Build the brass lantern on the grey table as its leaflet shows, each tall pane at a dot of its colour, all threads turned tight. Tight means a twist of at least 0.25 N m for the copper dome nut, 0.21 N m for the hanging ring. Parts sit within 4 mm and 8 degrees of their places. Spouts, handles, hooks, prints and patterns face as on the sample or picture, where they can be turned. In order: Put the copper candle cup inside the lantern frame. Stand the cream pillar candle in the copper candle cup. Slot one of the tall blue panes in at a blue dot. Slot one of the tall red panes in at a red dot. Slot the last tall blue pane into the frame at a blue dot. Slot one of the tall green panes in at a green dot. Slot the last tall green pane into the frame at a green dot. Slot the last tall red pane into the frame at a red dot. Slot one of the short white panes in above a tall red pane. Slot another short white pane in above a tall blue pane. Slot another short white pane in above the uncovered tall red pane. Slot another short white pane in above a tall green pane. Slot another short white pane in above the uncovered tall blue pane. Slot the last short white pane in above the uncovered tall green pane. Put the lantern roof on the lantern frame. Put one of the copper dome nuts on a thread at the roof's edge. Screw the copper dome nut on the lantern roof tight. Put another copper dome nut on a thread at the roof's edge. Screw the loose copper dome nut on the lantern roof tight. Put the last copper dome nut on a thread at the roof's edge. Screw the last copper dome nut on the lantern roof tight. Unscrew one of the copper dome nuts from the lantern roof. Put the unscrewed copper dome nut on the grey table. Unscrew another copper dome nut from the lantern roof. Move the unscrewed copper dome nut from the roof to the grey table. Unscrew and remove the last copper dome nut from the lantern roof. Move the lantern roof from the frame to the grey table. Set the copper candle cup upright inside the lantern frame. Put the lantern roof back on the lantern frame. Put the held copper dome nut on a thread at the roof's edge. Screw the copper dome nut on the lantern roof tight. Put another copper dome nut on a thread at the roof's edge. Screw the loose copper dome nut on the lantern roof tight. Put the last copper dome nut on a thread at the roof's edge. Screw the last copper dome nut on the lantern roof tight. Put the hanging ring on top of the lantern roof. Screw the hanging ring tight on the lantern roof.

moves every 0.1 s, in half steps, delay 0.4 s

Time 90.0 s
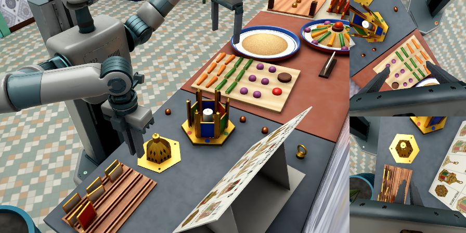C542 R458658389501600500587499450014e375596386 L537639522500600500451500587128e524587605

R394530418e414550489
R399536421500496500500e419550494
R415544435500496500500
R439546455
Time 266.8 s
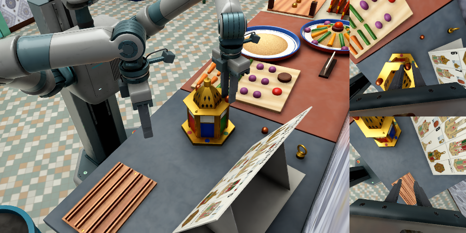C542 R469640396500600500524500403042e385581398 L533662452500600500555500416024e525588536

L501500502500640500504
L501500502500632500500
L501500502500596500500
L500500500500554500500
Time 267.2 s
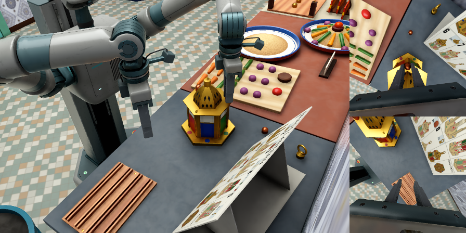C542 R469640396500600500524500403042e385581398 L533662452500600500499500400023e528593537

hold
hold
hold
hold
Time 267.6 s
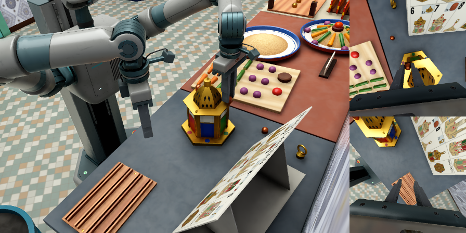C542 R469640396500600500524500403042e385581398 L533662452500600500433500426023e532598537

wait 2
L500500500500458500510
L500500500500414500505e486482496
L499498502500378500500
L497496503500366500500
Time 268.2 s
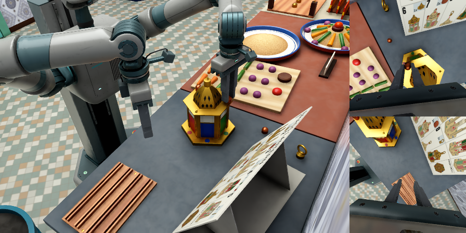C542 R469640396500600500524500403042e385581398 L533662452500600500427500432023e532598537

L499496502500364500500
L501498502500364500500
L501498502500364500500e473466493
L499498502500378500500
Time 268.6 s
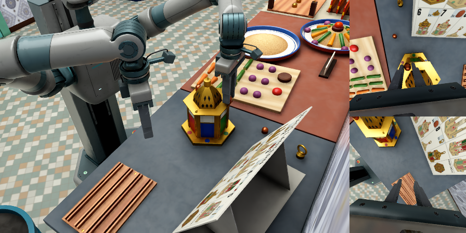C542 R470640396500600500524500403042e385581398 L533662452500600500456500410028e530596537

L499496502499450498500
L499496502499534498488
L499498502500600500500
L501500502500628500500
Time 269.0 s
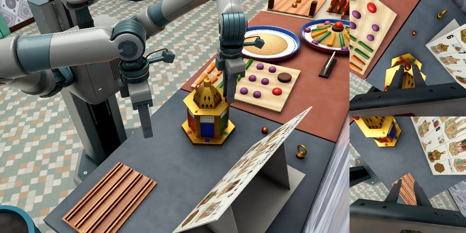C542 R470640396500600500524500403042e385581398 L533662452500600500532500405028e527591537

L501500502500636500500
L501500502500638500500
L501500502500638500500e521536494
L501500502500630500504
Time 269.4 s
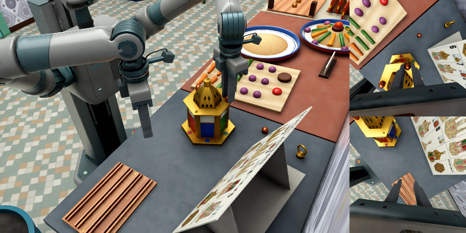C542 R469640396500600500524500403042e385581398 L533662452500600500527500404022e527591537

L501500502500594500500
L500500500500552500500
hold
hold
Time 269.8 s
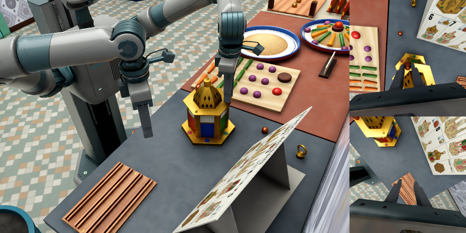C542 R469640396500600500524500403042e385581398 L533662452500600500460500408022e530596537

hold
hold
hold
hold
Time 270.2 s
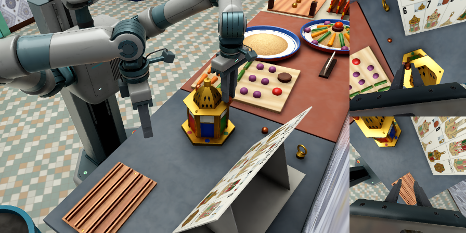C542 R469640396500600500524500403042e385581398 L533662452500600500427500432023e532598537

L500500500500458500510
L500500500500414500505
L498500501500378500500
L499498502500366500500e478468496
L499496502499364498500
L499496502500364500500
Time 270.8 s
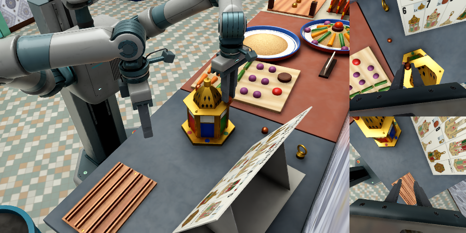C542 R469640396500600500524500403042e385581398 L533662452500600500429500429033e532598537

L499496502500364500500
L499498502500378500500
L499498502500450500500
L499498502500534500488
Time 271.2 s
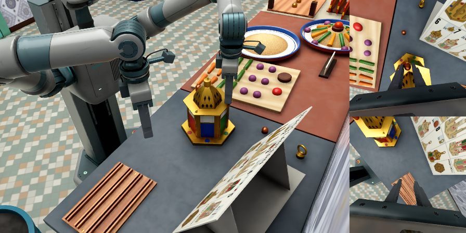C542 R469640396500600500524500403042e384581398 L533662452500600500503500400028e528592537

L499498502500600500500e518528497
L501500502500628500500
L501500502500636500500
L501500502500638500500
